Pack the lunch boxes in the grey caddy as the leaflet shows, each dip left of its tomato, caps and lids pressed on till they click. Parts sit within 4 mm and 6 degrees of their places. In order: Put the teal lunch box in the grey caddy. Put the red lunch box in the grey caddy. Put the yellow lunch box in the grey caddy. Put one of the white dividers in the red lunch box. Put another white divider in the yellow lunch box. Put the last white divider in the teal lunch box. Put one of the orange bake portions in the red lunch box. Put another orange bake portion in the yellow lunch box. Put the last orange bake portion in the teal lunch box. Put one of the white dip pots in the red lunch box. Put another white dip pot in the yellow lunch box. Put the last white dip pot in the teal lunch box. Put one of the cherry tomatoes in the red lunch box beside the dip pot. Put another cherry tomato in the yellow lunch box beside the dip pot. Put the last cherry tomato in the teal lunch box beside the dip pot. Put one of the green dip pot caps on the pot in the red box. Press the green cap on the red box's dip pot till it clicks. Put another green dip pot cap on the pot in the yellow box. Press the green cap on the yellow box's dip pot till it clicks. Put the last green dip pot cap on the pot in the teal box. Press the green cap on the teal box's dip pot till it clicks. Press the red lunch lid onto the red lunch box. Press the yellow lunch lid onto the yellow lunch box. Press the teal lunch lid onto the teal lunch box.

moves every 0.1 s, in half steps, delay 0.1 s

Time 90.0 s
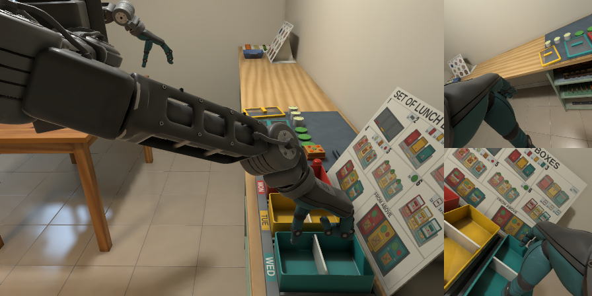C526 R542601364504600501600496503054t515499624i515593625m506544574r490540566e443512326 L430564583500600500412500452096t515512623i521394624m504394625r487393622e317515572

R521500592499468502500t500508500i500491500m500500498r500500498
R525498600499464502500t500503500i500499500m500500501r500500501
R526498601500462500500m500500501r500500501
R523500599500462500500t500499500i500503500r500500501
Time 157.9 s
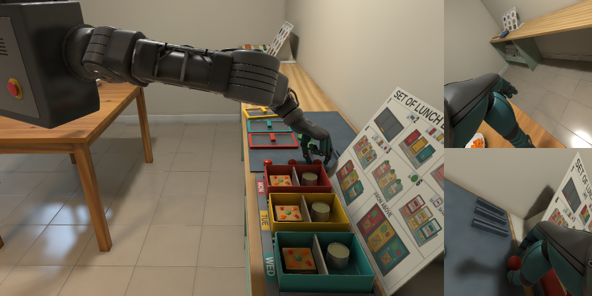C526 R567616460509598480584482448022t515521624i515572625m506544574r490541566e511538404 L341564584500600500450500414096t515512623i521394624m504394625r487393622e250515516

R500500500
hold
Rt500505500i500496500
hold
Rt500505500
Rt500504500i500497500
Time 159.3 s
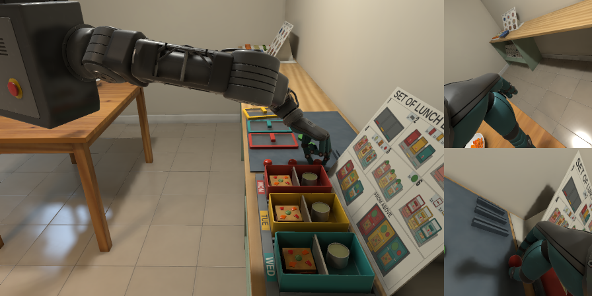C526 R567616460509598480584482448011t515529624i515567625m506544572r490541564e511538404 L341564584500600500450500414096t515512623i521394624m504394625r487393622e250515516

R502468501m500500497r500500497
R501450498500502500500m500500497
R498438493500504500500m500500497r500501498
R489442466500510500500
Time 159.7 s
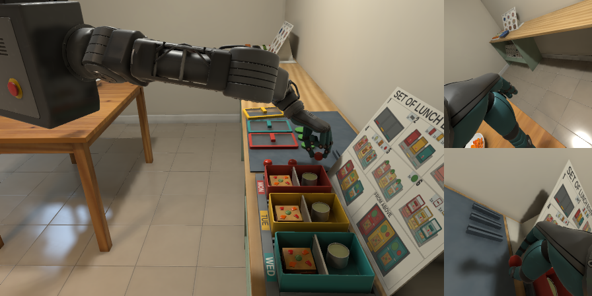C526 R567608460509598480583482447011t515529625i515567625m506544568r490541561e510536402 L341564584500600500450500414096t515512623i521394624m504394625r487393622e250515516

R478456436500514500500
R470476414500514500500
R466492405500514500500e467460439
R466500408500516500500e463460444
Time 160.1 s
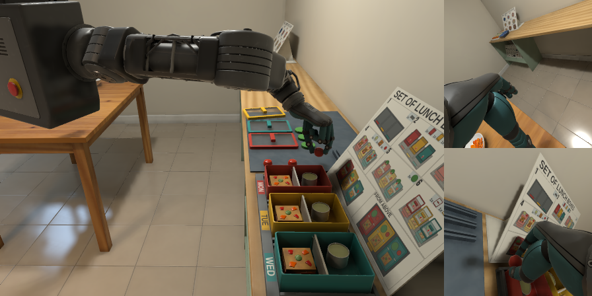C526 R562600445507598480578482440011t515530625i515567625m507544567r490542560e506528393 L341564584500600500450500414096t515512623i521394624m504394625r487393622e250515516

R468504412502516501500e464462453
R472506420499512502500e466464459
R478508436499510502500e473472470
R483512455499508502500e482486481
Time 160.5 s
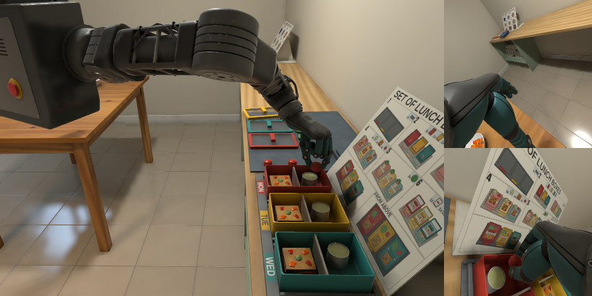C526 R555600427505598479571482432011t515530625i515567625m507544567r490542560e498520382 L341564584500600500450500414096t515512623i521394624m504394625r487393622e250515516

R490514471e489490488
R496508486500502500500e495494496
Re500498500
hold
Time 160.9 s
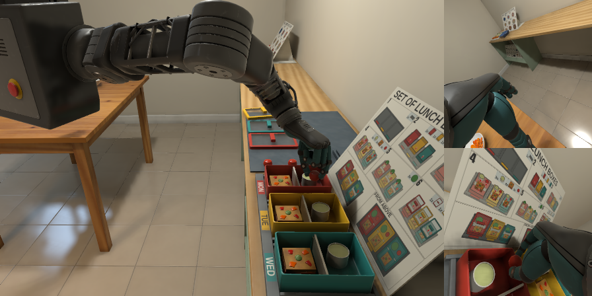C526 R553603422504598479569482430011t515530625i515567625m507544567r490542560e495517379 L341564584500600500450500414096t515512623i521394624m504394625r487393622e250515516

hold
hold
hold
R500512503500504500500
R502524504500506500500
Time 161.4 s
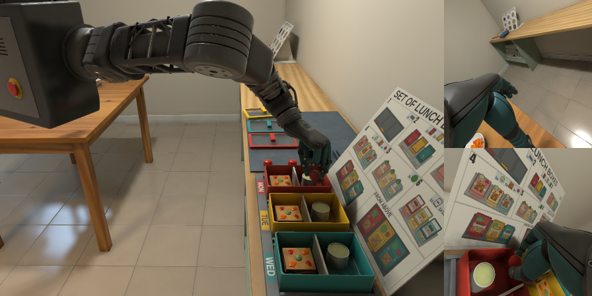C526 R553603422504598479569482430011t515530625i515567625m507544567r490542560e495517379 L341564584500600500450500414096t515512623i521394624m504394625r487393622e250515516

R500532503
R500534500
R498534499
R500532500
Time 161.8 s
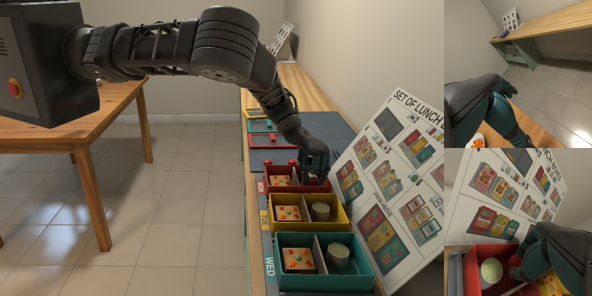C526 R553609422503598479567482428011t515530625i515567625m507544567r490542560e498520382 L341564584500600500450500414096t515512623i521394624m504394625r487393622e250515516

R500526500
R500518500
R500510500
hold
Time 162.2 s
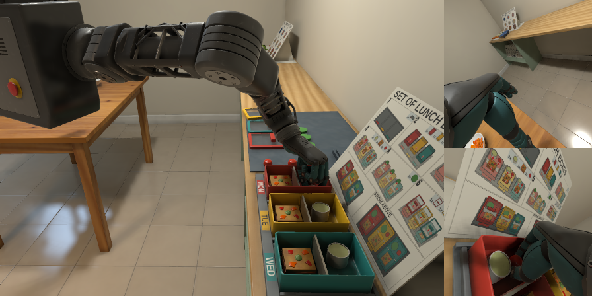C526 R553614422504598479567482428011t515530625i515567625m507544567r490542560e500521384 L341564584500600500450500414096t515512623i521394624m504394625r487393622e250515516

hold
Rt500504499i501496499r500500499
Rt500501500i500498500r500500499
Rt500499500i500501500r500500501
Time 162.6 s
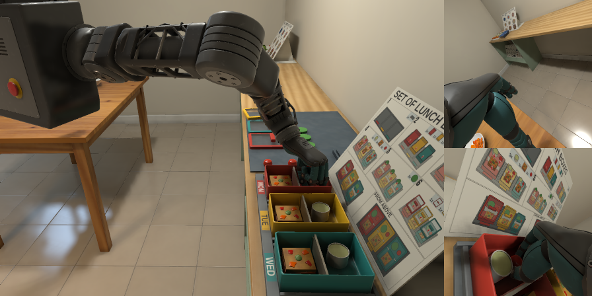C526 R553615422504598479567482428011t515530625i515567625m507544567r490542559e500522384 L341564584500600500450500414096t515512623i521394624m504394625r487393622e250515516

R500498500t500497500i500503500r500500501
R500486500t500495500i500505500
R500470500
R499454507500498500500t500496500i500501500m500500503r500499502
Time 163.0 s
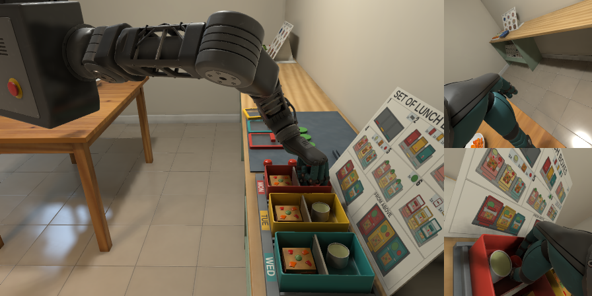C526 R553614422504598479567482428015t515526625i515570626m506544566r490542560e499521384 L341564584500600500450500414096t515512623i521394624m504394625r487393622e250515516

R499442517500496500500t500498500m500500505r500499504
R496442543500492500500m500500506r500499505
R490452569500488500500m500500502
R487470590500484500500m500500502
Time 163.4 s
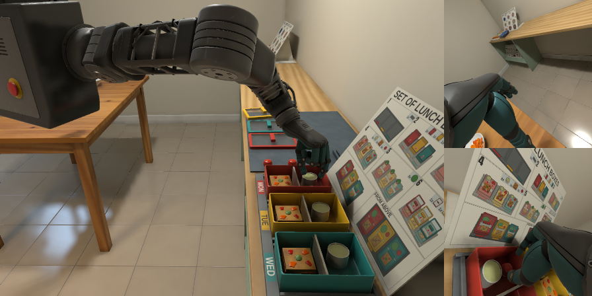C526 R553603427504598479570482431019t515523625i515571626m507544571r490541564e498519382 L341564584500600500450500414096t515512623i521394624m504394625r487393622e250515516

R487486598500482500500m500500502r500500501
R487504598500482500500
R488518591500482500500
R489532574500486500500
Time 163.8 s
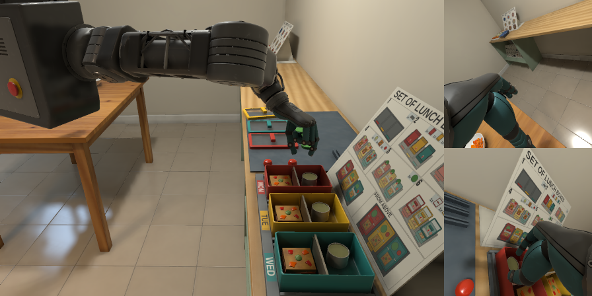C526 R551599447507598480578482440019t514523625i515571626m507543574r490540566e504525390 L341564584500600500450500414096t515512623i521394624m504394625r487393622e250515516

R491538555501488498500
R495536535501492498500
R498530519500494500500
R498518509
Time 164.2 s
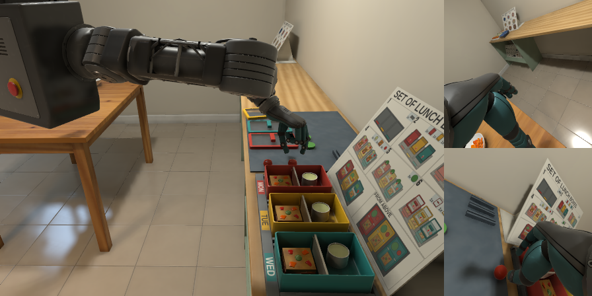C526 R549606460509598480583482447019t515523625i515571626m507544574r490540566e509533398 L341564584500600500450500414096t515512623i521394624m504394625r487393622e250515516

hold
hold
hold
R500508500t501497500i500502500
R500520500
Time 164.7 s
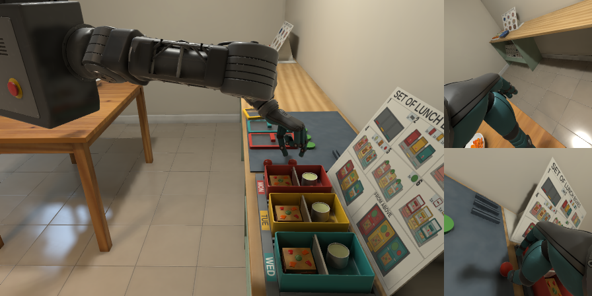C526 R549608461509598480584482448019t515523625i515571626m507544574r490540566e509534399 L341564584500600500450500414096t515512623i521394624m504394625r487393622e250515516

R500526500t500498500
R500526500
R500524500
R500520500
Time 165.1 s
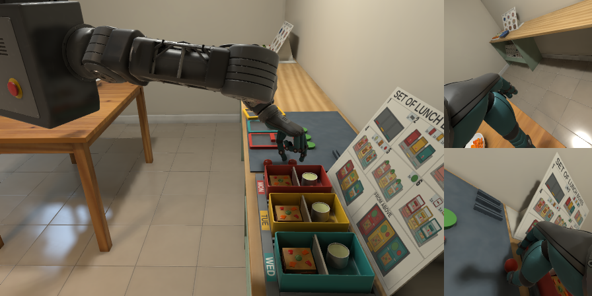C526 R549613461509598480584482448023t515520625i515573626m507544574r490540566e509535400 L341564584500600500450500414096t515512623i521394624m504394625r487393622e250515516

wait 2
R500500500
hold
Rt500507500i500494500
hold
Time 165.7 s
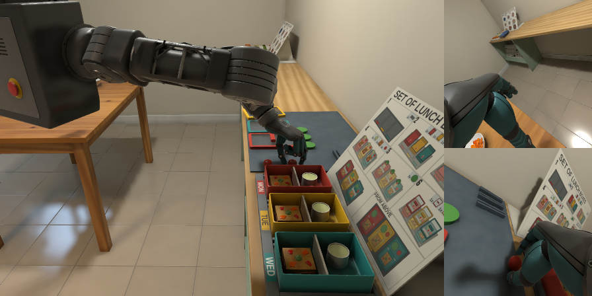C526 R549616461509598480584482448023t515520625i515573626m507544574r490540566e510536401 L341564584500600500450500414096t515512623i521394624m504394625r487393622e250515516

Rt500506500i500494500
Rt500505500i500494500
Rt500505500i500494500
Rt500502499i500496499
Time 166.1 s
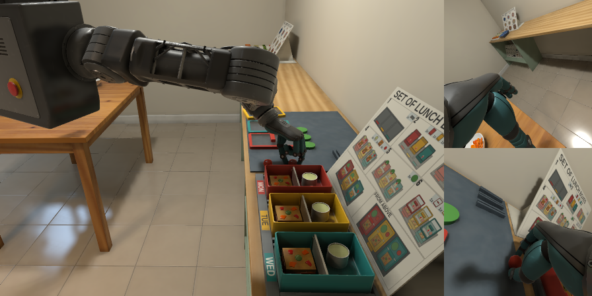C526 R549616461509598480584482448013t515527625i515567626m507544574r490540566e510536401 L341564584500600500450500414096t515512623i521394624m504394625r487393622e250515516

Rt501506498i501493498m500500498r500500498
Rm500500497r500500497
R500498500t501508498i501493498m500500497
R500482500m500500497r500500497
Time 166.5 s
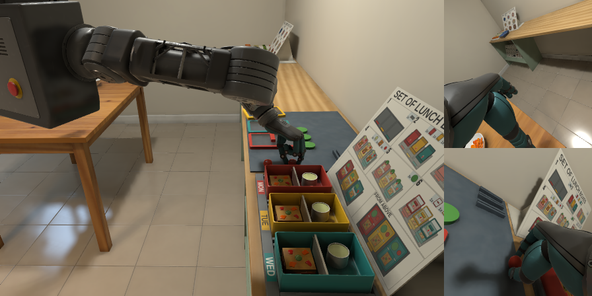C526 R549616461509598480584482448012t515528624i515565626m507544573r490540565e510536401 L341564584500600500450500414096t515512623i521394624m504394625r487393622e250515516

R500462500
R502442494500502500500t500507499m500500497r500500497
R504430483500504500500
R504442447500508500500
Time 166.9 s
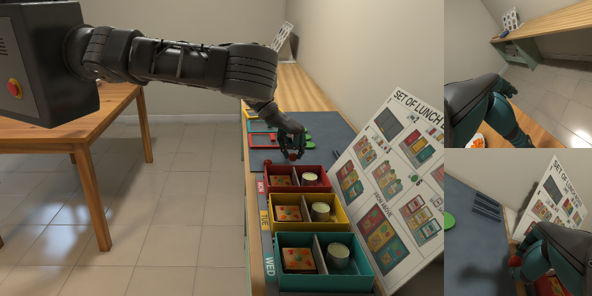C526 R549608460509598481583482448011t515529624i515565625m507544569r490540561e509534399 L341564584500600500450500414096t515512623i521394624m504394625r487393622e250515516

R505464411500508500500m500500498r500501499e465452433
R504484390500510500500e454448429
R504496387500510500500
R504500387500510500500
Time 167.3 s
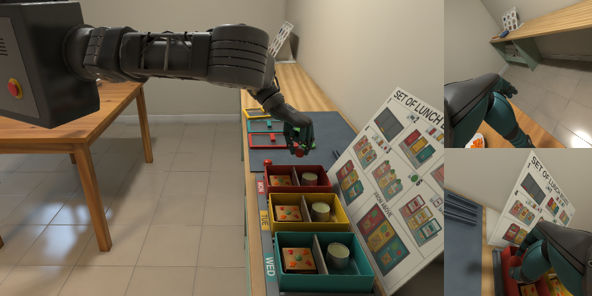C526 R550599444508598480580482443011t515529625i515565625m507544566r490541559e502524386 L341564584500600500449500414096t515512623i521394624m504394625r487393622e250515516

R505500389500510500500
R504500387499512502500
R505500389499512502500
R507502390500510500500e448464466
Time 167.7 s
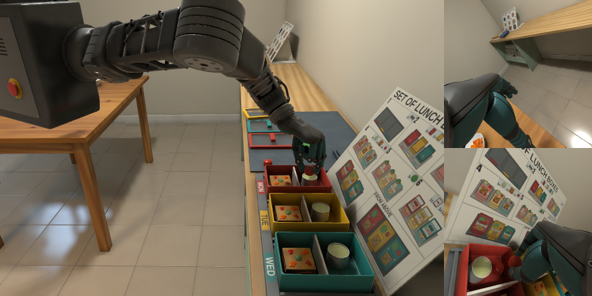C526 R550600420507598479575482437011t515529625i515565625m507544566r490541559e490512375 L341564584500600500450500414096t515512623i521394624m504394625r487393622e250515516

R504504393500508500500e450468470
R504504403500508500500e458476476
R504506419498506499500
R504512441498504499500
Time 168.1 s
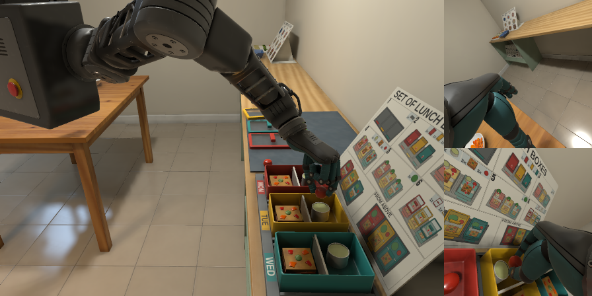C526 R551600397505598479571482432011t515529625i515565625m507544566r490541559e480505369 L341564584500600500450500414096t515512623i521394624m504394625r487393622e250515516

R502514463500504500500
R500510482
hold
R501500498
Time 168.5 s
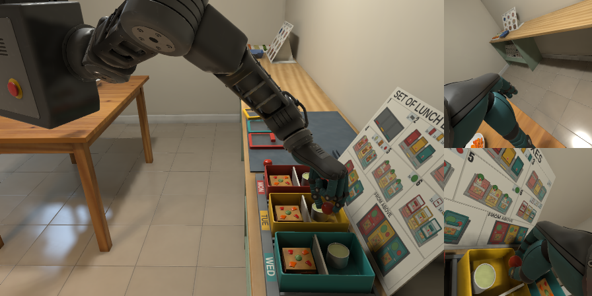C526 R551603388505598479569482430011t515529625i515565625m507544566r490541559e478504368 L341564584500600500450500414096t515512623i521394624m504394625r487393622e250515516

hold
R500502500
R502512501
R503522503500498500500
R502530501
